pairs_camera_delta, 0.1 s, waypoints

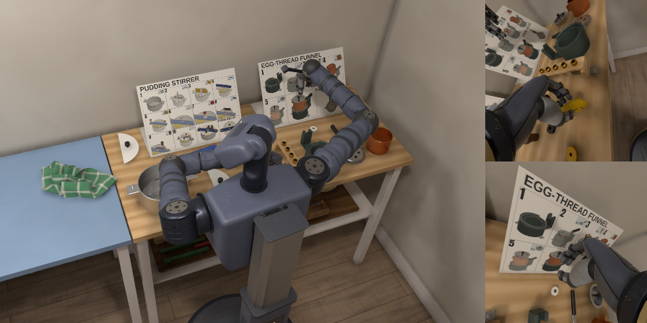R 244 -299 2131, -6 69 72, 6 -72 69, 17, tips 15 30 124, 24 62 125, 6 63 125, -10 40 66, -22 39 60. L 118 50 1986, -6 69 72, -58 56 -59, 20, tips 15 -29 124, 24 -65 126, 6 -64 125, -10 -41 66, -21 -39 60. Base. Camera 1520, 6 -69 -72

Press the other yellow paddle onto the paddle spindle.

R: position x=-1 y=+0 z=-1 rotation rx=-0.1 ry=-0.2 rz=-0.1 grip=+1 thumb thumb_x=+0 thumb_y=+0 thumb_z=+0 ring ring_x=+0 ring_y=+0 ring_z=+0 little little_x=+0 little_y=+0 little_z=+0 | L: position x=+0 y=+3 z=+3 rotation rx=+0.5 ry=-0.3 rz=-0.4 grip=-1 thumb thumb_x=+0 thumb_y=+0 thumb_z=+0 index index_x=+0 index_y=+0 index_z=+0 middle middle_x=+0 middle_y=+1 middle_z=+0 ring ring_x=+0 ring_y=+1 ring_z=+0 little little_x=+0 little_y=+0 little_z=+0 | base forward=+0 left=+0 turn_left=+0.0
